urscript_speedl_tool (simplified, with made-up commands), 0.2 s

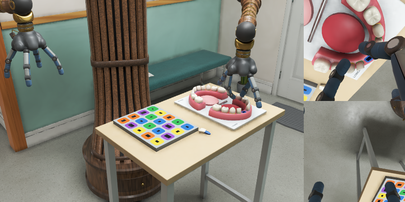R -503 457 1247, 0 100 0, 99 0 13, 195, tips 0 -110 179, 109 0 179, 0 109 179, -109 0 179. L 373 586 1275, -1 100 1, 90 0 44, 27, tips 0 23 178, 134 0 167, 0 -24 178, -131 0 169. Base. Camera 689, -1 43 90, 100 2 0

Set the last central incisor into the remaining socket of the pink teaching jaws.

right: speedl(in_tool([-0.002, -0.001, 0.001, 0.00, 0.00, 0.00]), a=5)
right: rq_move(0)
right: set_thumb([0.000, 0.000, 0.000])
right: set_index([0.000, 0.000, 0.000])
right: set_middle([0.000, 0.000, 0.000])
right: set_ring([0.000, 0.000, 0.000])
left: speedl(in_tool([-0.053, -0.203, -0.004, 0.00, 0.01, -0.39]), a=5)
left: rq_move(216)
left: set_thumb([0.000, 0.000, 0.000])
left: set_index([0.035, 0.000, -0.027])
left: set_middle([0.000, 0.000, 0.000])
left: set_ring([-0.043, 0.000, -0.029])
set_base([0.000, 0.000, 0.00])
